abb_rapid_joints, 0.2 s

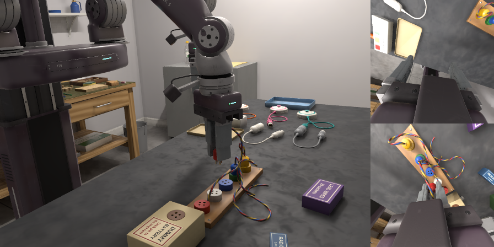R joints -11 62 15 58 1 45 -49, 574 -87 102, 1 1 -100, 87 -50 0, 21. L joints -5 26 22 106 0 25 12, 422 160 182, 0 0 -100, 13 -99 0, 94. Torso joints 791. Camera 816 -615 341, -49 82 -29, 87 50 -6
T_ROB_R: MoveAbsJ [-11.0,61.6,15.4,57.6,0.7,44.6,-49.4], vmax, fine, tool0;
T_ROB_R: g_MoveTo 20.7;
T_ROB_L: MoveAbsJ [-4.6,26.5,22.0,106.0,0.4,25.5,11.5], vmax, fine, tool0;
T_ROB_L: g_MoveTo 94.0;
Set_torso [791.4];

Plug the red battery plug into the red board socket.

T_ROB_R: MoveAbsJ [-9.2,59.7,16.7,59.6,1.0,43.7,-75.0], vmax, fine, tool0;
T_ROB_R: g_MoveTo 0.0;
